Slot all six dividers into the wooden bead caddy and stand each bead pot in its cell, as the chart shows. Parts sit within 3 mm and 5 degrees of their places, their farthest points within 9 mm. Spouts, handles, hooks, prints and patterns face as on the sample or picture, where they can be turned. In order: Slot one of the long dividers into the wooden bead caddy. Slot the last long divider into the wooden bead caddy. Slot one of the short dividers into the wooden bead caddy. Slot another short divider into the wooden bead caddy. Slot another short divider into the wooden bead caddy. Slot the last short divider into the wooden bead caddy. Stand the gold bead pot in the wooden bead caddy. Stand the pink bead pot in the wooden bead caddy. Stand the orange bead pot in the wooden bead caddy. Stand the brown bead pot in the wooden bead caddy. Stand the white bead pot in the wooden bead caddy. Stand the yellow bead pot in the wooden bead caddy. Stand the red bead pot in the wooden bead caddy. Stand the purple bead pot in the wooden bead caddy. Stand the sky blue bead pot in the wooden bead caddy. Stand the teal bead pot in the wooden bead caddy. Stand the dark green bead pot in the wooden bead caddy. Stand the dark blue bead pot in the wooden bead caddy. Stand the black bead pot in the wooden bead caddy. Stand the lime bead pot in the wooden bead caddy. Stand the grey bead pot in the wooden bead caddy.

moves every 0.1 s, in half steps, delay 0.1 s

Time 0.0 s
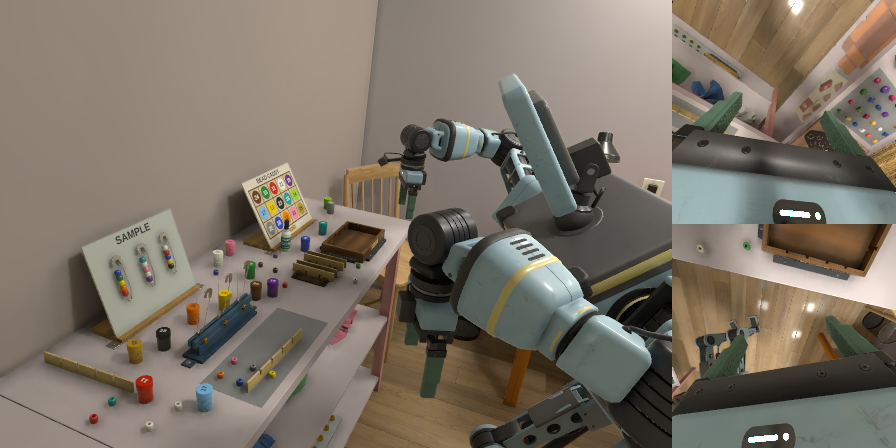C522 R563626593500600499495501600110e638577612 L542618402500600500506500400110e592580345

hold
E510504
E536514
E568526
E594536
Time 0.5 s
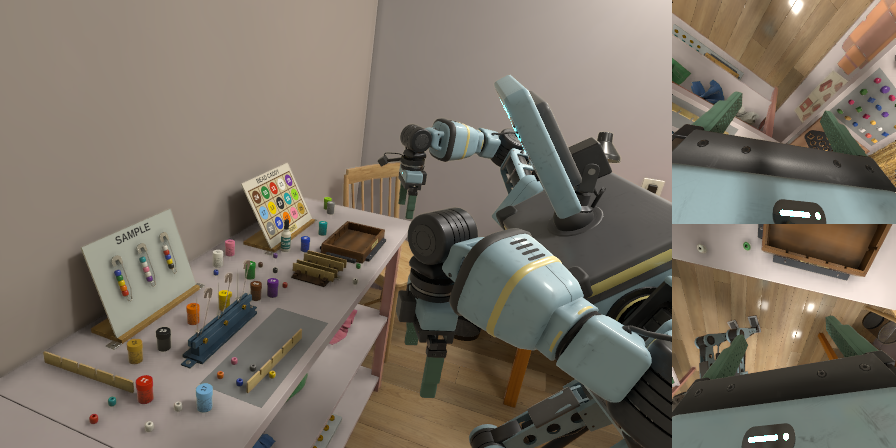C522 R563626593500600499495501600110e638577612 L542618402500600500506500400110e592580345

E602539
E588533
E557521
hold
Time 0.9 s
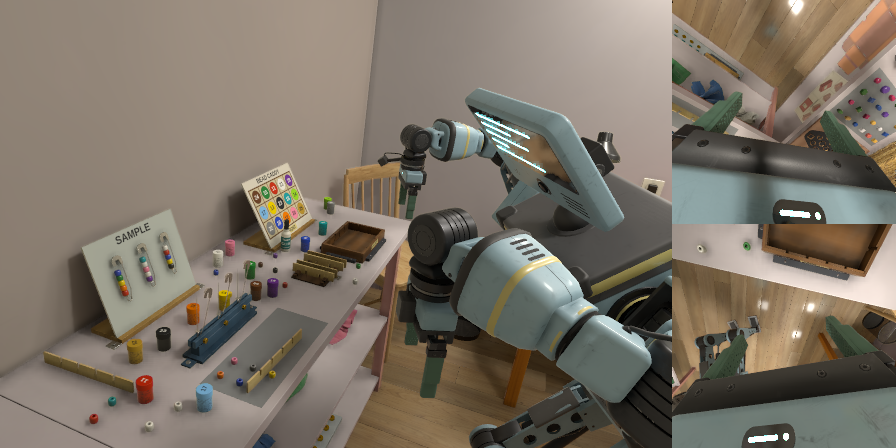C522 R563626593500600499495501600110e638577612 L542618402500600500506500400110e592580345

hold
hold
hold
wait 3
B506498495
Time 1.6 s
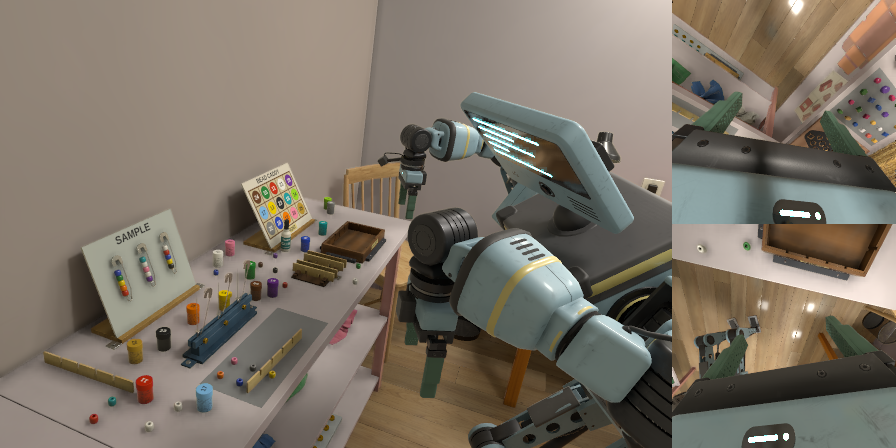C522 R563626593500600499495501600110e638577612 L542618402500600500506500400110e592580345

B516495486
B528491475
B539486466
B548483459
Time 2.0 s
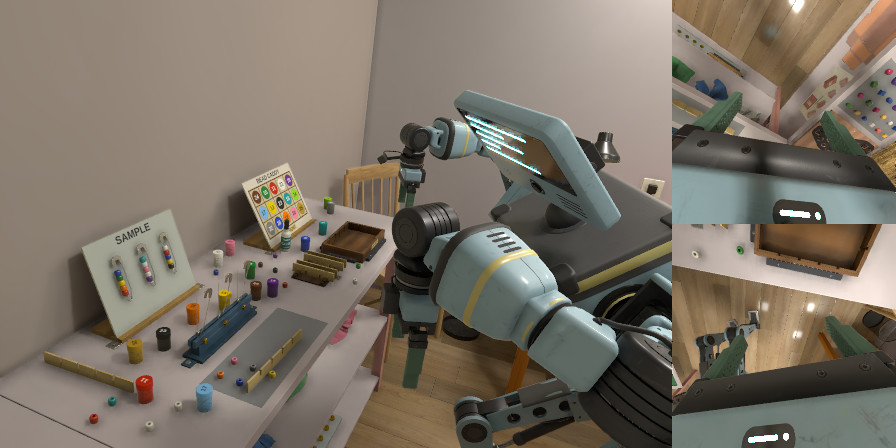C522 R562625598500600499498501600110e637577614 L534617408499600500502500400110e581580350

B554480453
B558478448
B561477445
B562477445
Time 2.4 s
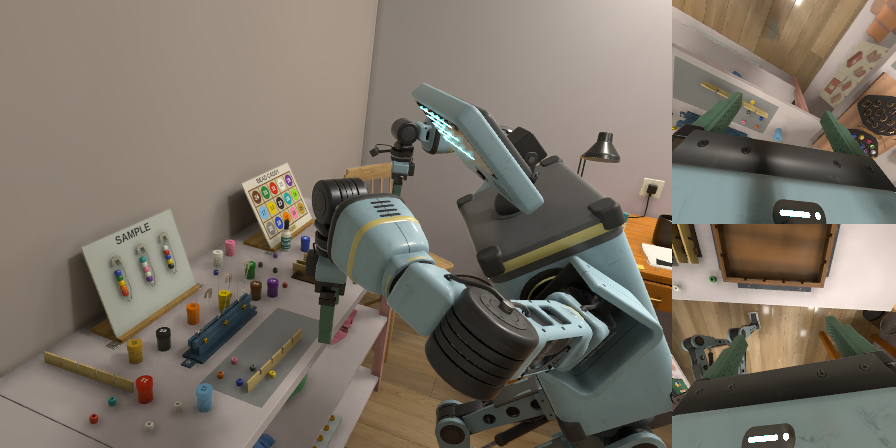C522 R558626615500600499510501599110e634577624 L507618429500600500491500400110e543580369

B561477447
B556479450
B550482455
B542485462
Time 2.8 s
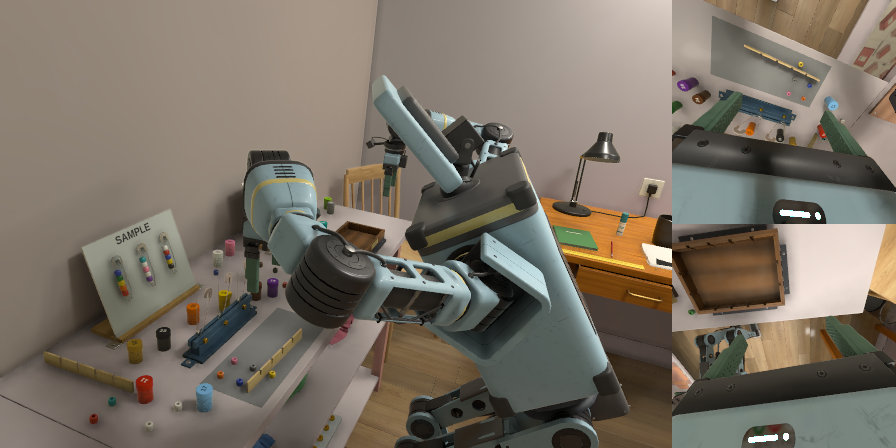C522 R555626642500600499528501596110e632577635 L472618468500600500473500404110e502580398

B533488471
B522492480
B511496490
hold
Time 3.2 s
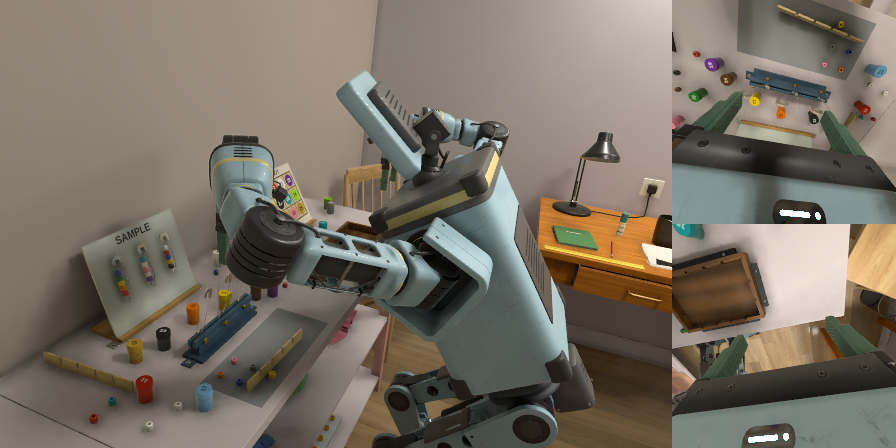C522 R556626654500600499536501593110e632577641 L458618489500600500465500406110e480580418

hold
hold
hold
hold
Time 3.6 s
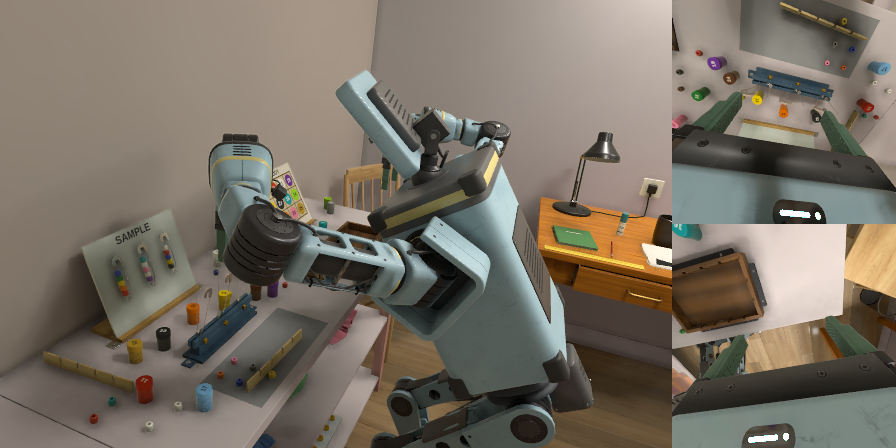C522 R557626655500600499537501593110e633577641 L458618490500600500464500407110e480580418

hold
hold
L486504490500490500500
L470506479500476500500
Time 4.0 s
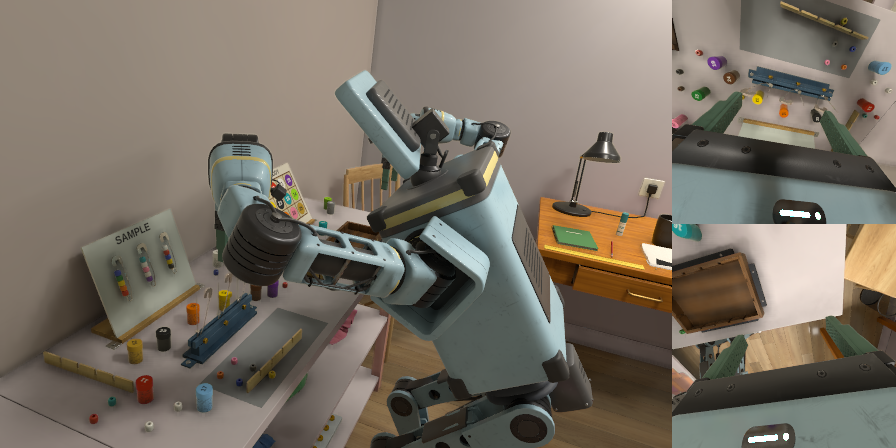C522 R557626655500600499537501593110e632577641 L457618490500600500464500407110e479580418

L453510464500456500500
L439514454500438500460
L432516449500424500460
L430516447500418500460e506504487
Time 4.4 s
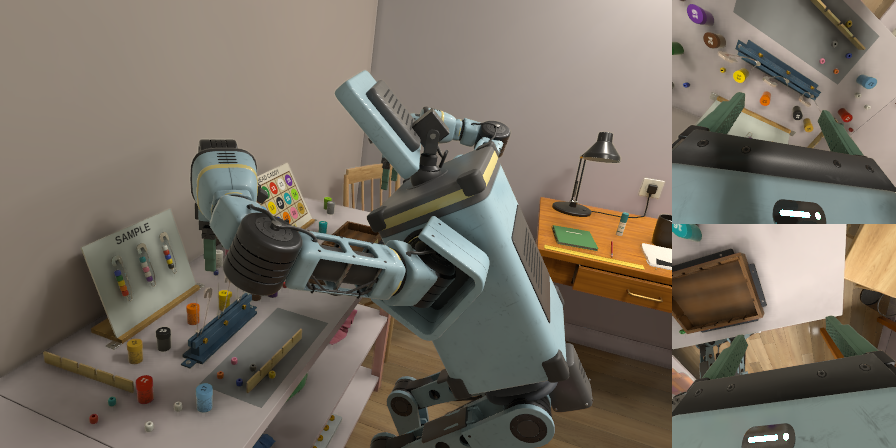C522 R557626655500600499537501593110e632577641 L448620484500600500493500400103e480582415

L430516449498414500460e505498493
L435514452498412502460
L437514454500410502462
L437514452500410502500
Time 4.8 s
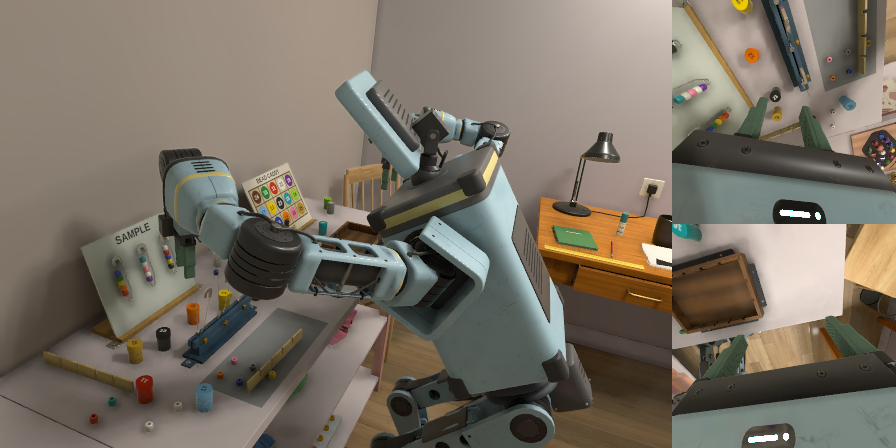C522 R557626656500600499537501593110e632577641 L432623472500600500561500421038e481583414

L439516454500410500500
L439514456498410500500
L439514456498410500500e491498518
L439518456498410502500e489498520
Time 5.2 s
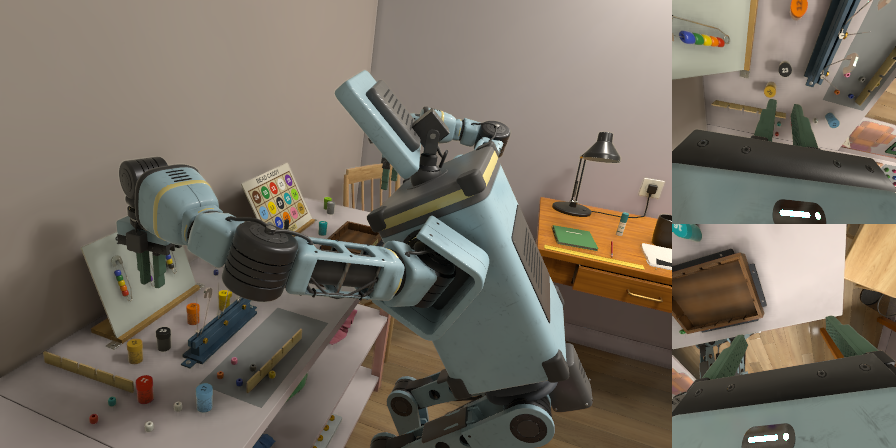C522 R557626655500600499537501593110e632577641 L419627462501600500597499476022e479585415

L439520456500410502500e486506523
L442526457500410502500e482508527
L441536455500410502500
L442544457498412502500
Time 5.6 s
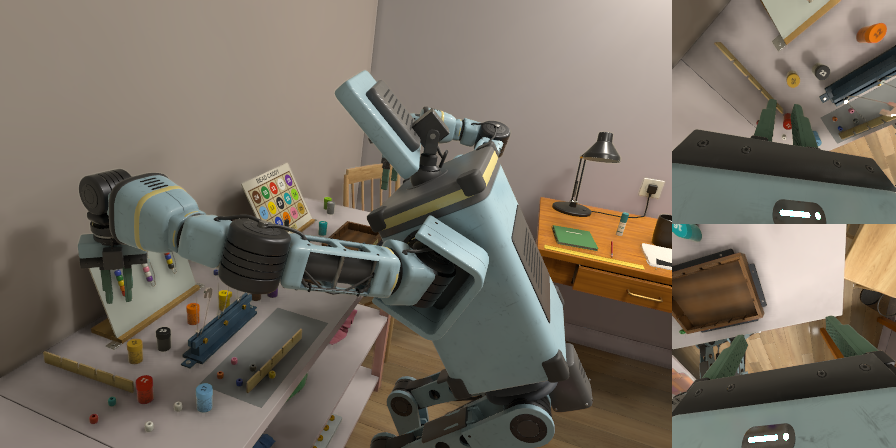C522 R557626655500600499537501593110e632577641 L406632452500600500591500542022e477586420

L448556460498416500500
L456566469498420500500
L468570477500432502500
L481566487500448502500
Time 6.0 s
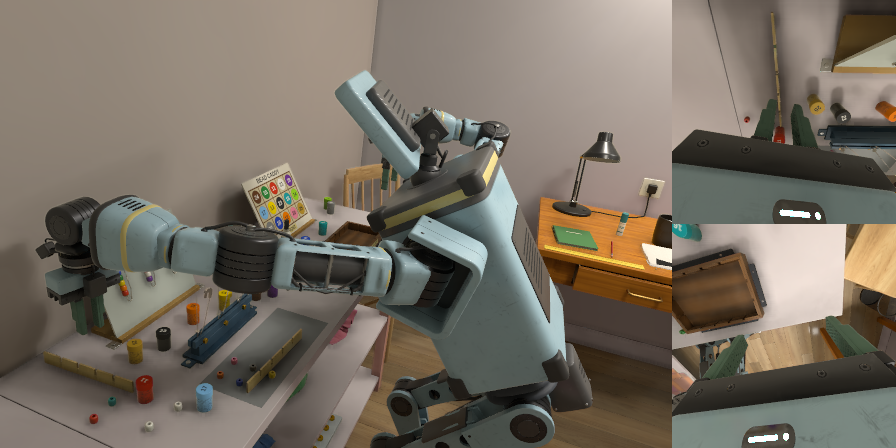C522 R557626656500600499537501593110e632577641 L396644444501600500550500587022e472592429

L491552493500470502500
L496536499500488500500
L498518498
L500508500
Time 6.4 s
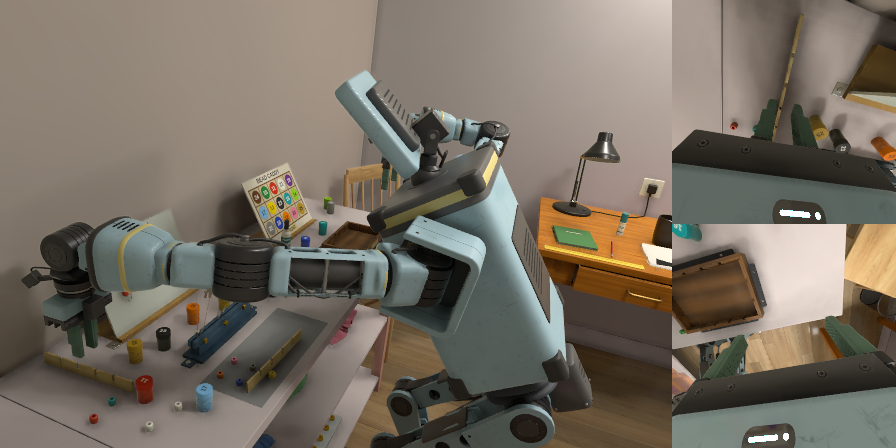C522 R557626655500600499537501593110e632577641 L394654443501600500532499595022e470598431

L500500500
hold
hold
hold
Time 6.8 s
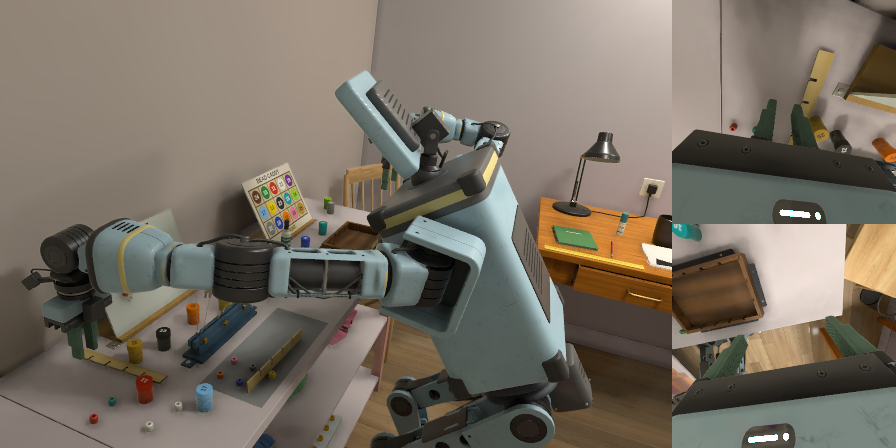C522 R557626656500600499537501593110e632577641 L394655443501600500532499595022e470598432

hold
L503504518500500500520
L507508537500498500500
L507516554
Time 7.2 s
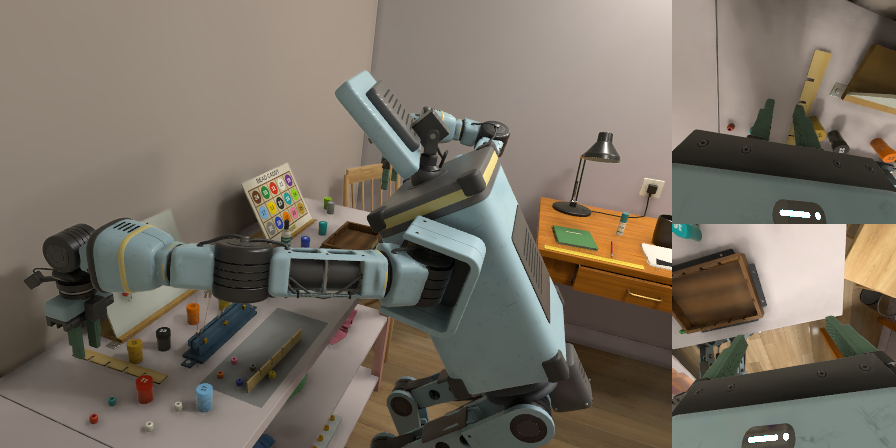C522 R557626655500600499537501593110e632577641 L394655446501600500532499595035e470598432

L508524556500498500500
L507530539
L503528520
L501518506
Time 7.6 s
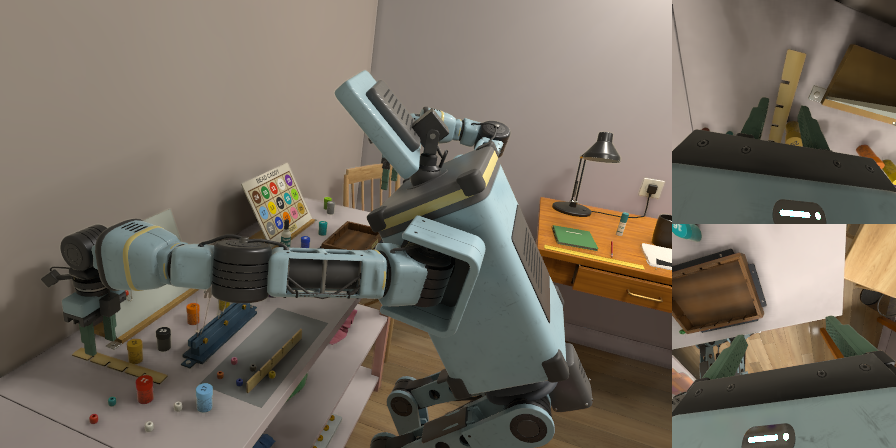C522 R557626656500600499537501593110e632577641 L396660455500600500531500595042e469599433

hold
hold
hold
L500510498
L500520498500498500500
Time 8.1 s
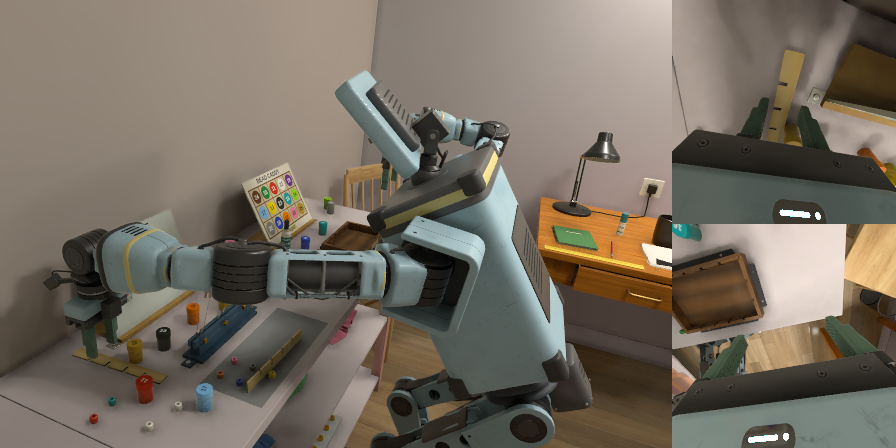C522 R557626656500600499537501593110e632577641 L396662455500600500531500595042e469600434

L500530498
L500530500
L500524500
L500518500
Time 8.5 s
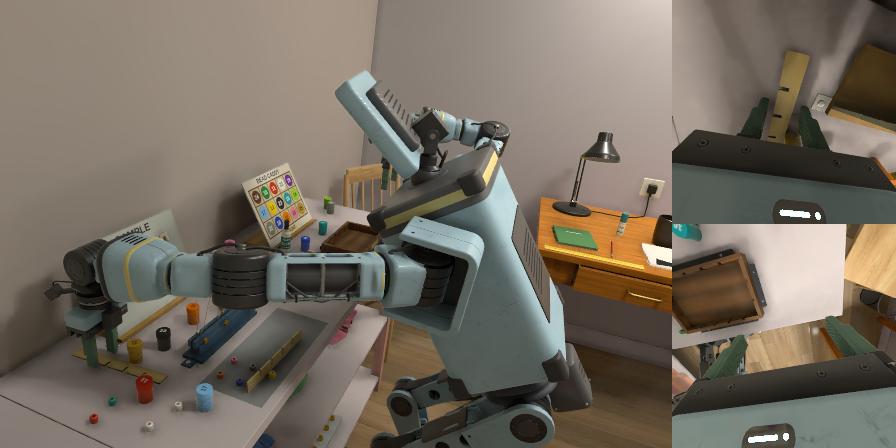C522 R557626656500600499537501593110e632577641 L396667455501600500530500595042e469603434

hold
L500506500500500500494
hold
L500506500500500500494
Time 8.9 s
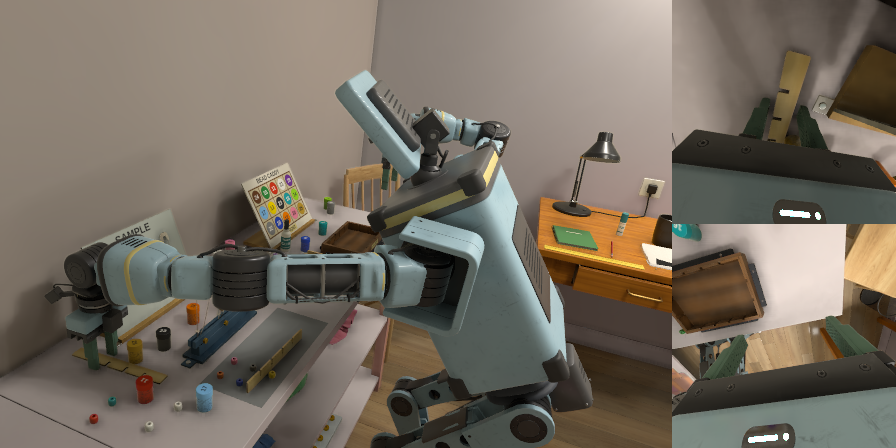C522 R557626656500600499537501593110e632577641 L396669455500600500530500595036e469604434

L500506500500500500494
L500506500500500500494
L500506500500500500494
hold
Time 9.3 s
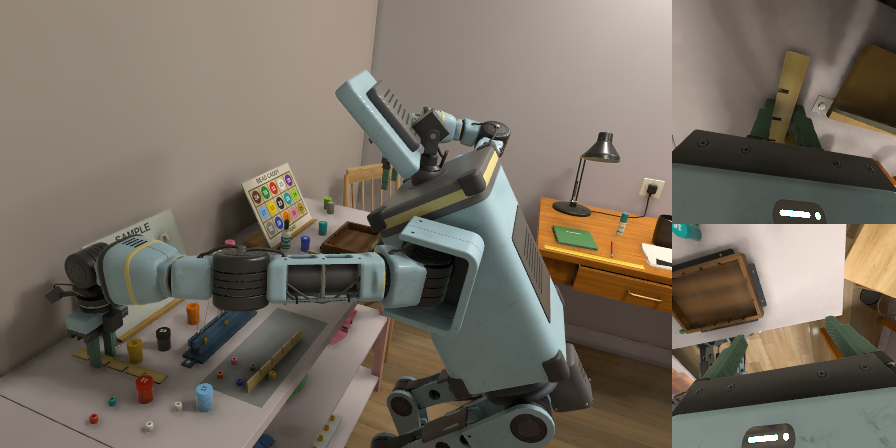C522 R557626656500600499537501593110e632577641 L396669455500600500530500595026e469604434

L500506500500500500494
hold
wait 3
L499488494
L496466490498502500500
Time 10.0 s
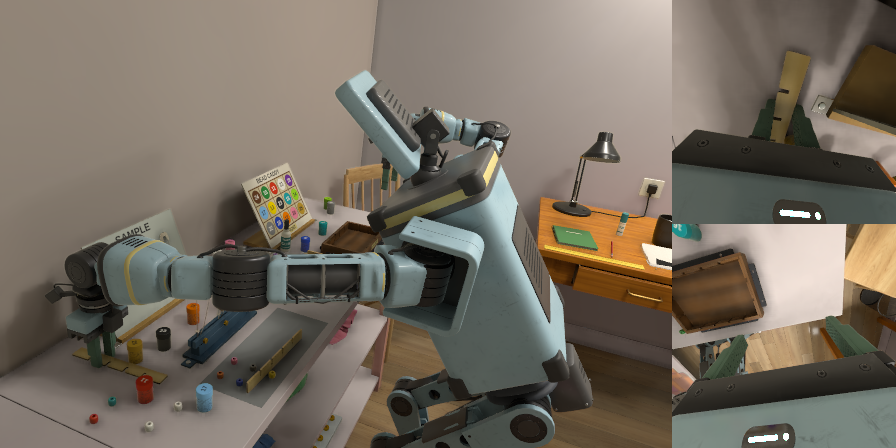C522 R557626656500600499537501593110e632577641 L396669455500600500530500595025e469604434

L497438492498510500500
L500420498496520501500
L500410500492530501500e504450501
L503410504490538504500
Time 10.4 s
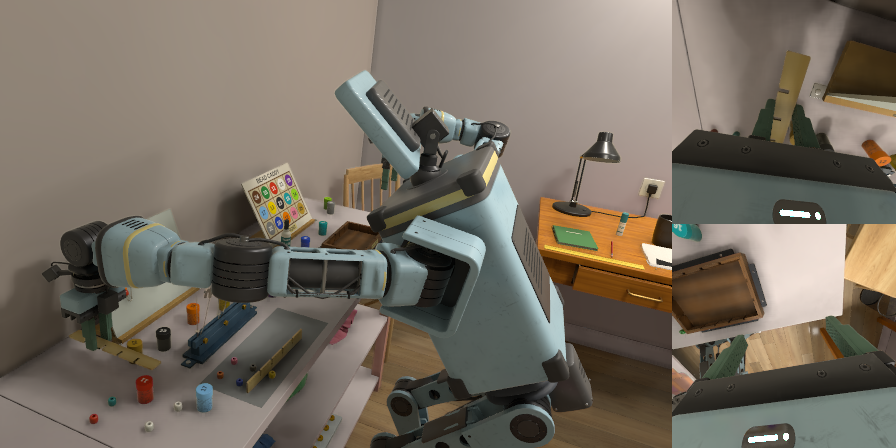C522 R557626655500600499537501593110e632577641 L395657454499600499537501593025e470599433

L514414512491542506500
L525420518491546506500
L540434530491550508500
L550448540491550508500
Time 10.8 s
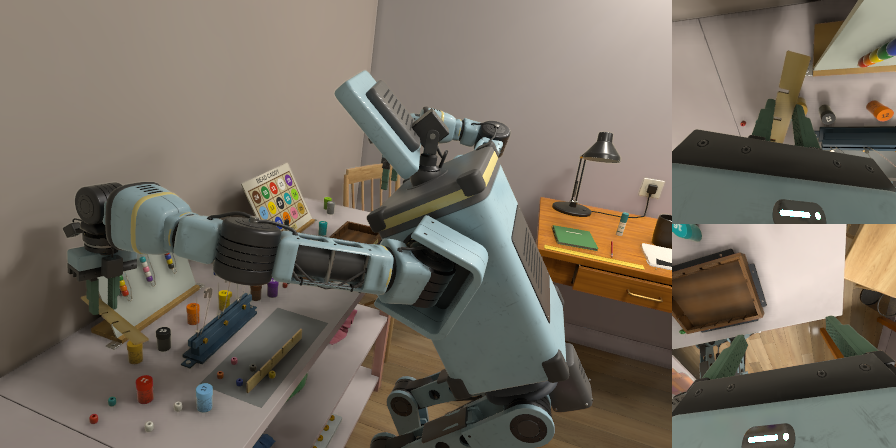C522 R557626655500600499537501593110e632577641 L399637457493599492567511574025e472588430

L557462547492552510500
L562474552493554509500
L565486556496556511500e520488464
L565494556496558511500e521486468
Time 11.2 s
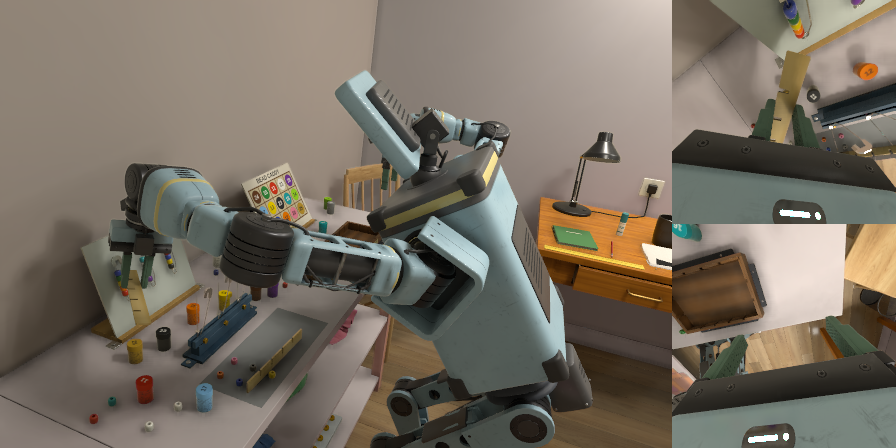C522 R557626656500600499537501593110e632577641 L411630467481598491589521541025e477583421

L565498556496560513500e517496471
L565500558498560513500
L565500560500560512500e510516474
L565500560502560514500e508520476
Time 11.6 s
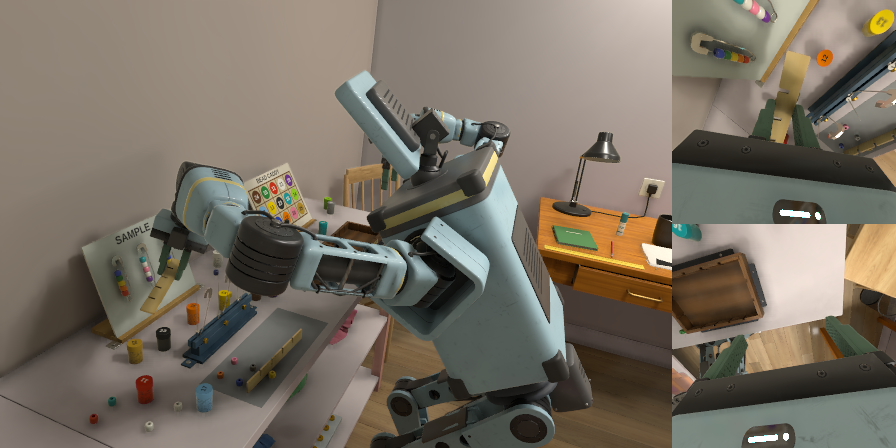C522 R557626655500600499537501593110e632577641 L425629479469595500595531499025e481582414

L565500558504560513500
L567500559506562513500
L568498561508562513500
L568500561508562511500
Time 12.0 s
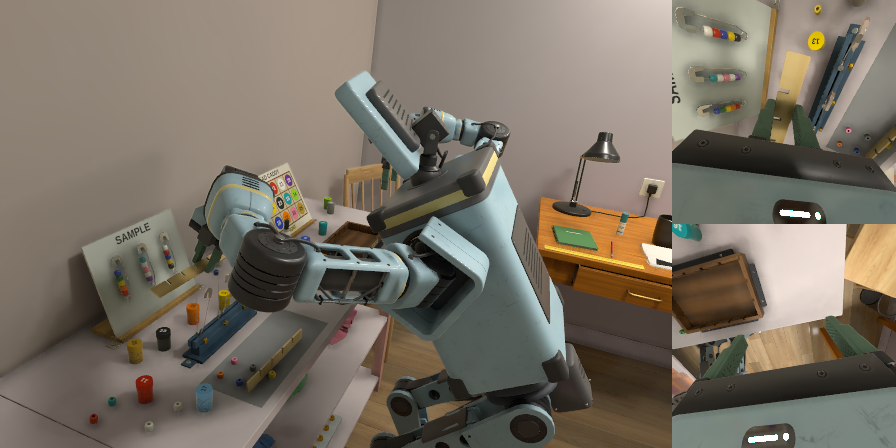C522 R557626655500600499537501593110e632577641 L439629492463591518581541459025e483585409

L569500559510560508500e505506491
L571500561512560508500e503506493
L571498561512558508500e500504498
L573498560514558508500
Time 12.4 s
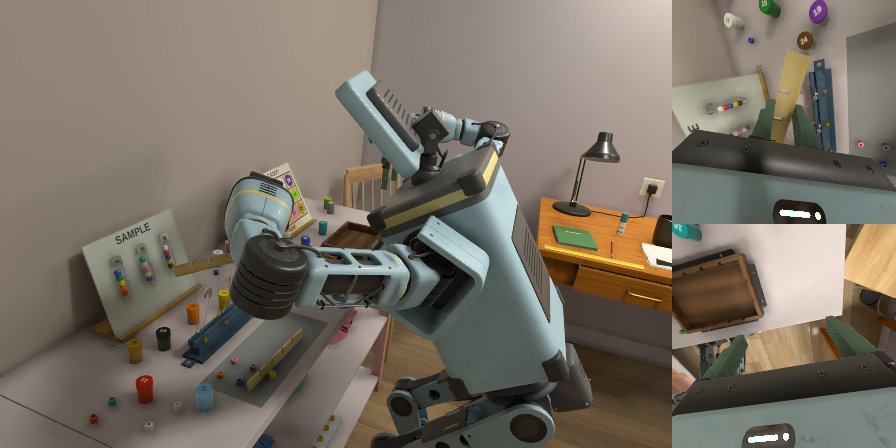C522 R557626656500600499537501593110e632577641 L452629504468587537557549434025e484587407

L573498560513558506500
L575500558513556504500
L577500558513554502500
L577500558514552502500e482508527
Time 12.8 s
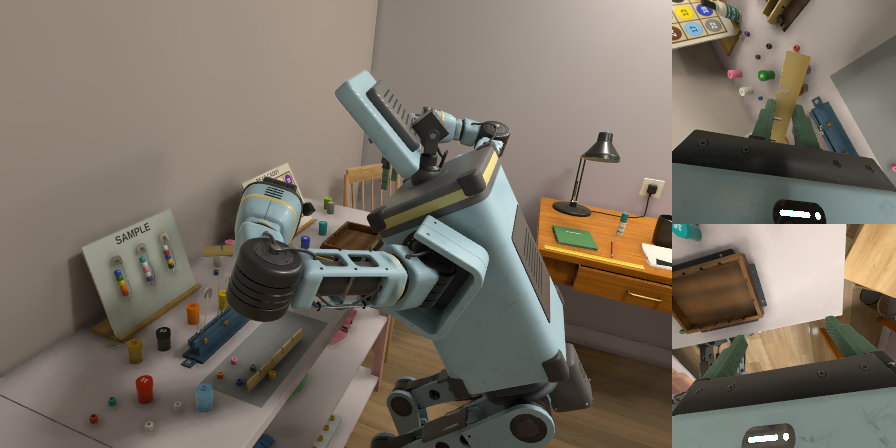C522 R557626655500600499537501593110e632577641 L470628518486581557519559421025e482589409

L577502558514550500500e479506532
L577504558512548500500e475508541
L577510556512546498500e472514550
L576518552510542496500e472516550
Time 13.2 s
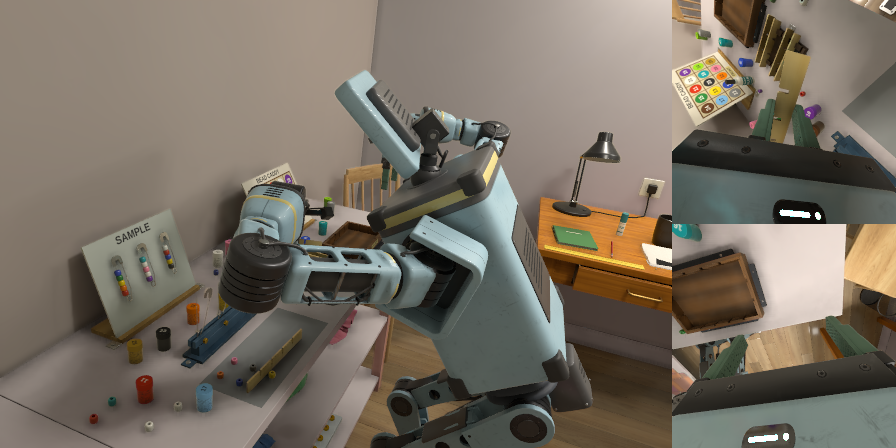C522 R557626655500600499537501593110e632577641 L487629531509575565489566426025e477591416

L565528546510534496500
L553540537508526499500
L534538522504516499500
L516532509
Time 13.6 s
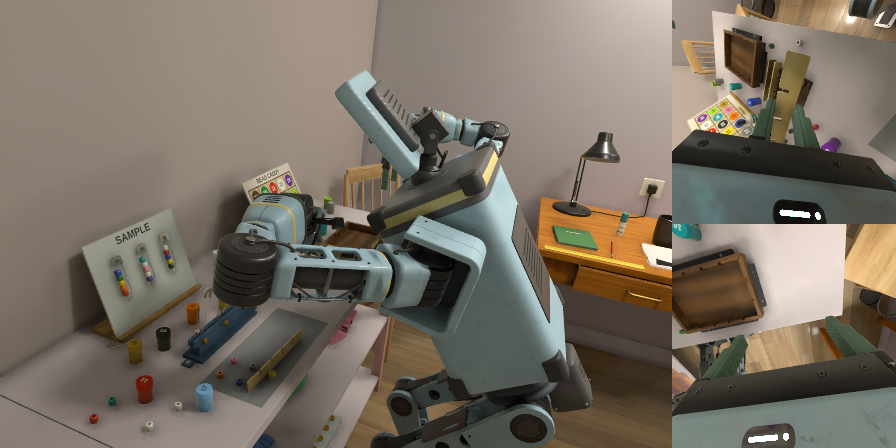C522 R557626656500600499537501593110e632577641 L500636540526571566474571434025e472595427

L505518503
hold
hold
hold
R491500483498500500460
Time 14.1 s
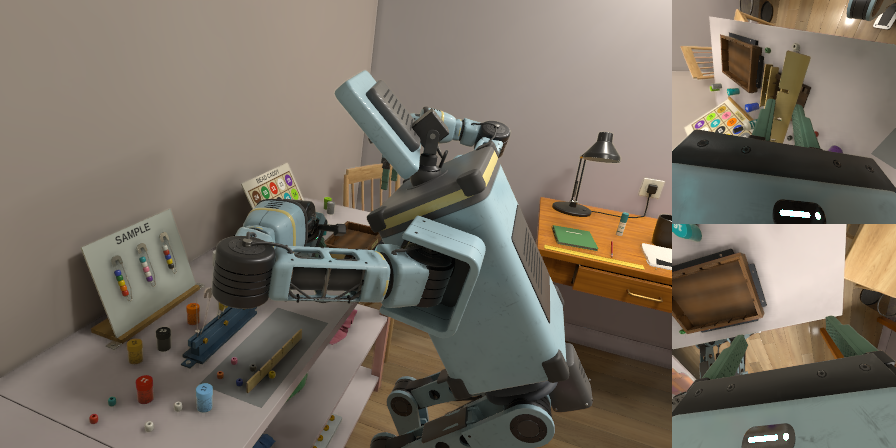C522 R557626656500600499537501593110e632577641 L501639541526571565473570434025e471597429

R477498463494500503460
R461498440490500504460
R449496418485500507460
R440496401479500508460e460494515
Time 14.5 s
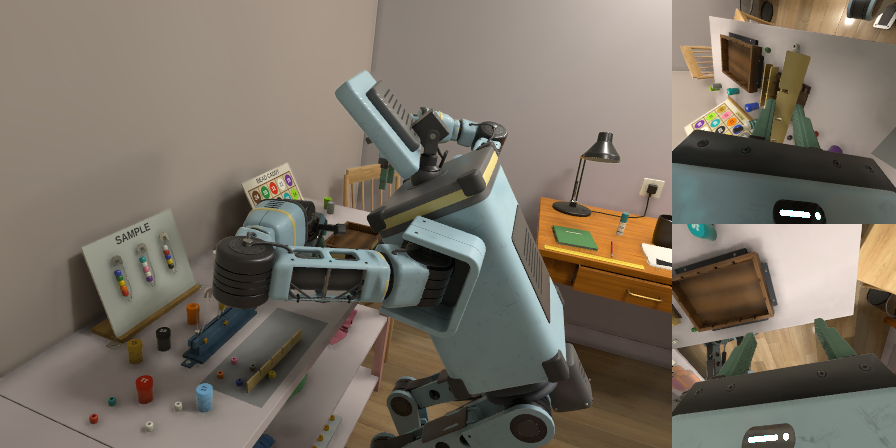C522 R552625648498600496537505593074e630578643 L501639541526571565473570434025e471597429

R432494390475500510466e454470506
R429494384473500511500
R429494383472500513500
R429492383470500513500
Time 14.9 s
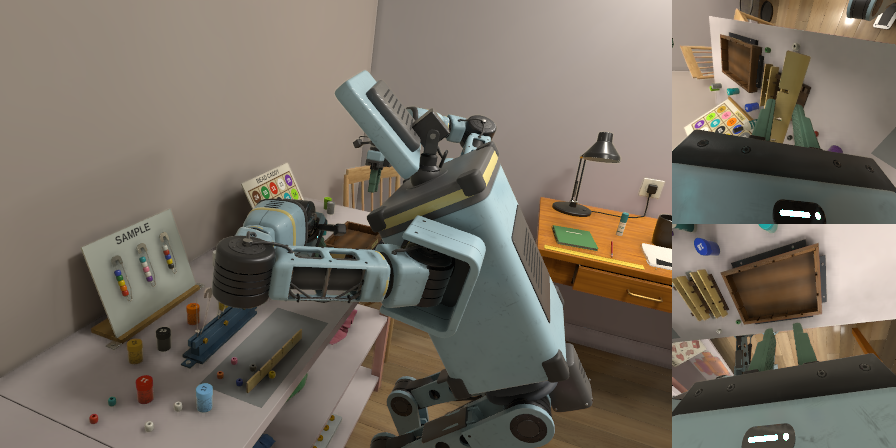C522 R539624626492598480536522591026e620573645 L501639541526571565473570434025e471597429

R429492384468500514500 L500500500
R429492384468500514500
R429490384468500514500
R429490384470500513500
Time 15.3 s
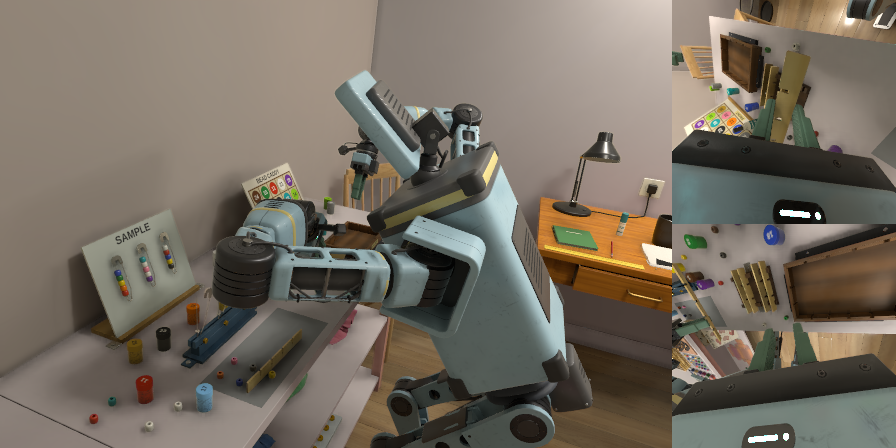C522 R524623601484590459533544583026e607565644 L501639540526571565473570434025e471597429

R429490384472502513500e420490496
R429492384474502513500e413508501
R429498386476500512500e405526504
R433510394479500510500e398534499
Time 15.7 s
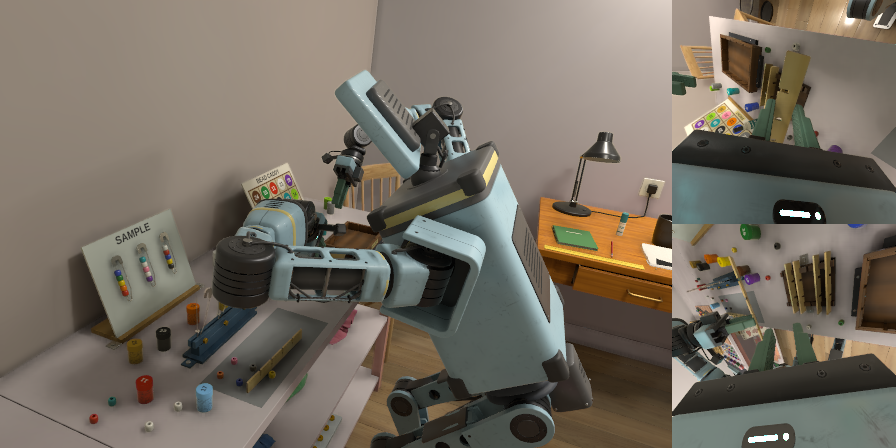C522 R509621577477578442530562573026e589562643 L501639540526571565473570434025e471597429

R440522403485500507500e399534491
R456536420e412532487
R471546438496500503500e430524484
R483540458 L500500500
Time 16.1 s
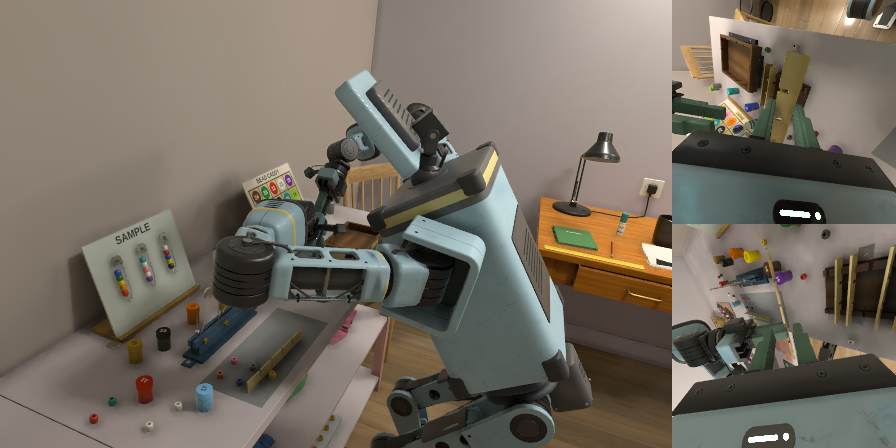C522 R497626556474571435527570566026e569569641 L501639540526571565474570434025e471597429

R490528475e470508489
R494514489e485508496
R497506496
hold
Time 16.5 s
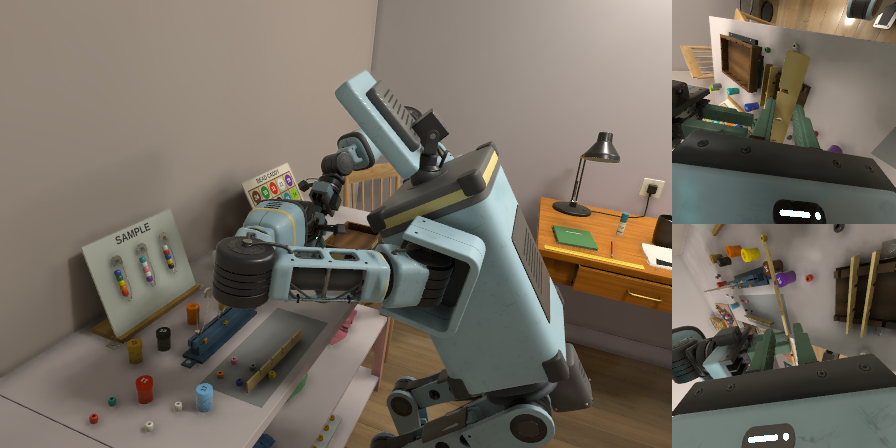C522 R495632550474571434527571565026e561571639 L501639540526571565473570434025e471598429

hold
R500510490500502500500
R499520480e480498487
R497526472502502500500e471506487
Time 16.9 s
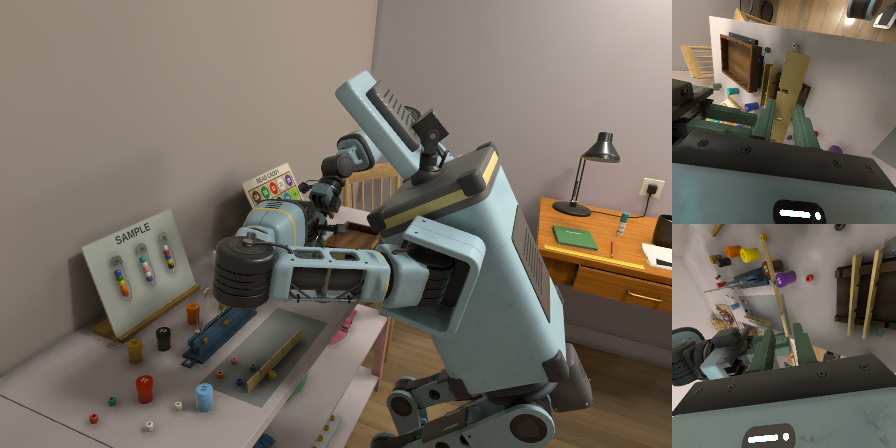C522 R495633549473570434527571565026e560571638 L501639541526571565473570434025e471598429

R493528473e467512485
R494526477e472514489
R493518483e481510493
R496508490
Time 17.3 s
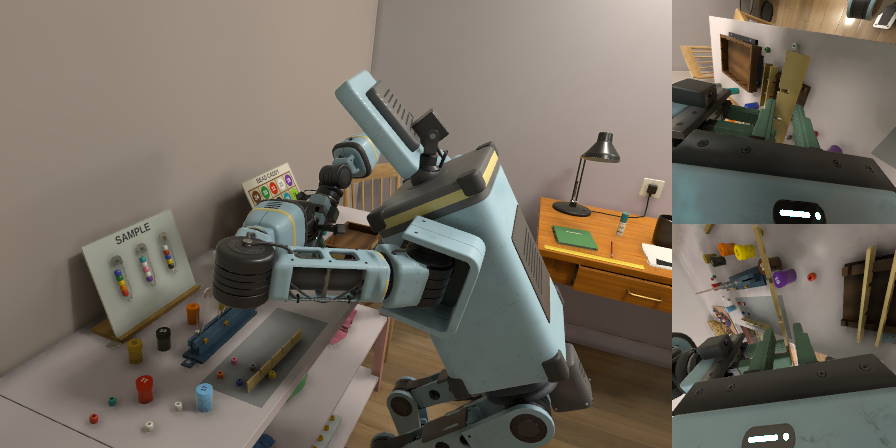C522 R494639543473571435528570566026e554573636 L501639540526571565474570434025e471597429

hold
hold
R500502502500500500474
hold
R500500500
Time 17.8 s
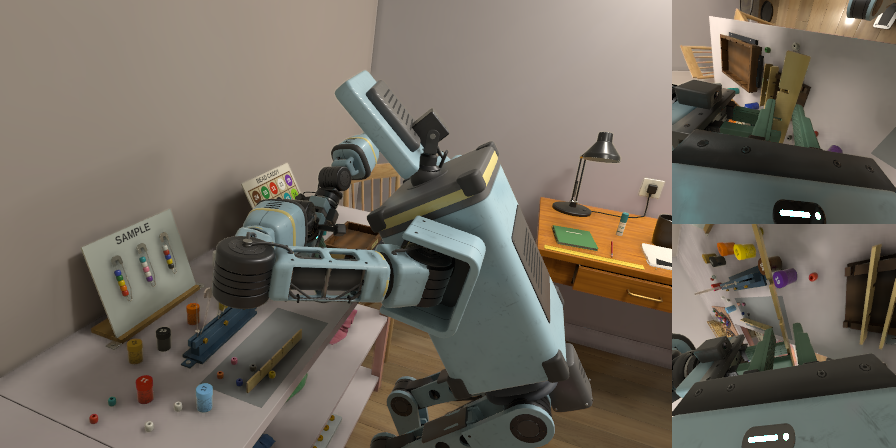C522 R493640543473571435528570566026e553573635 L501639540526571565473570434025e471598429

hold
hold
hold
L500500500500500500517
hold
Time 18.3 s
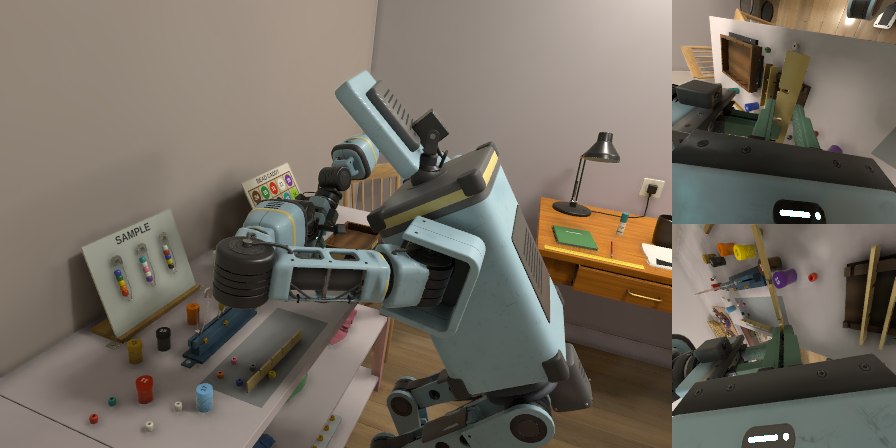C522 R493640543473571435528570565003e553573635 L501639540526571565473571434025e471598429

hold
hold
L499494494
L494484487
